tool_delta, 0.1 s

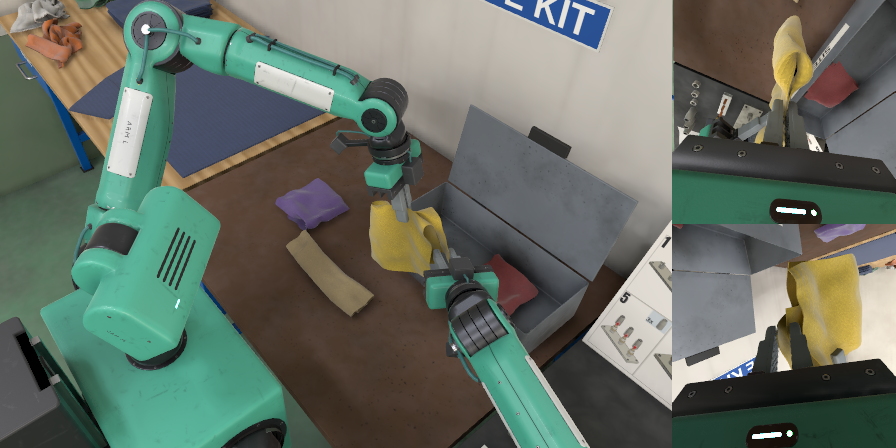R 177 756 655, -10 31 95, -100 0 -10, 14. L 106 698 708, 22 97 -14, 54 0 84, 4. Base. Camera 1012, -1 71 70, 100 2 0

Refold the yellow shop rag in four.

L500500500500500500502 B500500500
